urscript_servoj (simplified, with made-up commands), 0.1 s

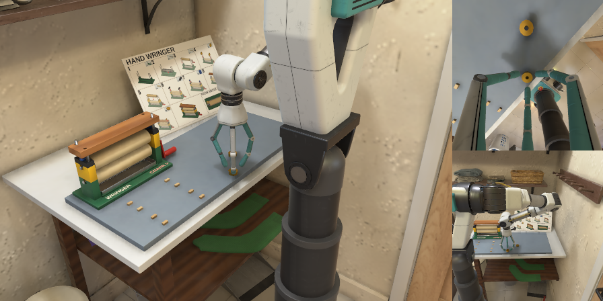R joints 72 56 -119 129 52 -65 -104, 367 -205 48, 0 0 -100, -99 -15 0, 39, tips 0 -26 200, 22 13 199, -23 13 199. Torso joints 508. Base. Camera -306 624 706, 56 -67 -49, -77 -63 -3
servoj([1.2651, 0.9721, -2.0799, 2.2477, 0.9017, -1.1354, -1.8179])
rq_move(198)
set_thumb([0.000, -0.026, 0.200])
set_index([0.022, 0.013, 0.199])
set_middle([-0.023, 0.013, 0.199])
set_torso([0.508])
set_base([0.000, 0.000, 0.0000])

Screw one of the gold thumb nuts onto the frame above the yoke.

servoj([1.2465, 0.9590, -2.0884, 2.2231, 0.8842, -1.1164, -1.8252])
rq_move(197)
set_thumb([0.000, -0.026, 0.199])
set_middle([-0.022, 0.013, 0.199])
set_base([0.000, 0.000, 0.0001])
